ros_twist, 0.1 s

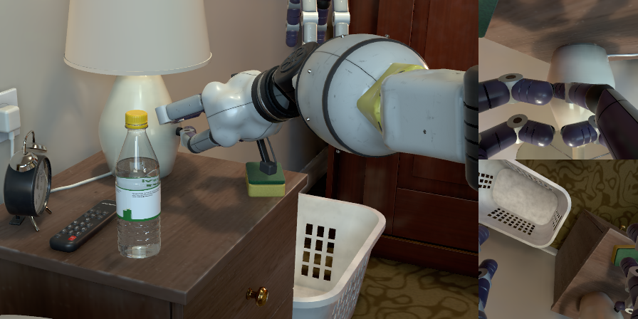R 675 0 204, 0 0 -100, -39 92 0, 202, tips 29 -117 235, 29 116 235, -29 116 235, -29 -116 235. L 829 277 97, 75 -47 -47, 53 85 0, 0, tips 0 -1 235, 29 -18 173, -29 -18 173, -29 18 173. Camera 327 1542 545, 29 -89 -35, -95 -32 2

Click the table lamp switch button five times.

right_twist: {linear: {x: 0.001, y: 0.001, z: 0.000}, angular: {x: 0.00, y: 0.00, z: 0.00}}
right_gripper: {position: 0.202}
right_thumb: {thumb_x: 0.000, thumb_y: 0.000, thumb_z: 0.000}
right_index: {index_x: 0.000, index_y: 0.000, index_z: 0.000}
right_middle: {middle_x: 0.000, middle_y: 0.000, middle_z: 0.000}
right_ring: {ring_x: 0.000, ring_y: 0.000, ring_z: 0.000}
left_twist: {linear: {x: -0.020, y: -0.003, z: -0.002}, angular: {x: 0.00, y: 0.00, z: 0.00}}
left_gripper: {position: 0.000}
left_thumb: {thumb_x: 0.000, thumb_y: 0.000, thumb_z: 0.000}
left_index: {index_x: 0.000, index_y: 0.000, index_z: 0.000}
left_middle: {middle_x: 0.000, middle_y: 0.000, middle_z: 0.000}
left_ring: {ring_x: 0.000, ring_y: 0.000, ring_z: 0.000}
